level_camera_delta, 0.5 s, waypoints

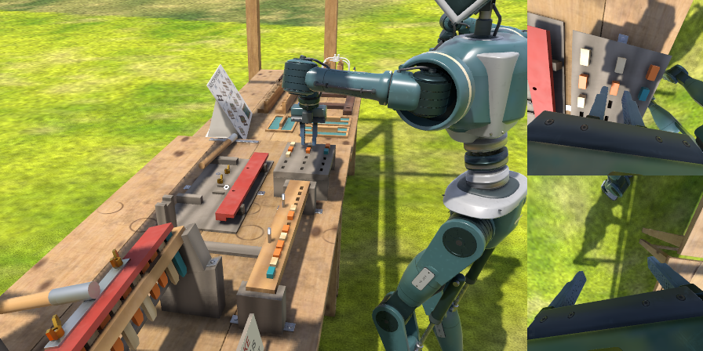R 623 437 1658, 1 100 0, -99 1 -13, 110. L 133 573 1475, 0 100 0, 97 0 -23, 26. Base. Camera 703, -1 43 90, 100 3 0

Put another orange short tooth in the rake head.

R500500500 L498524501501499500482 B500500500
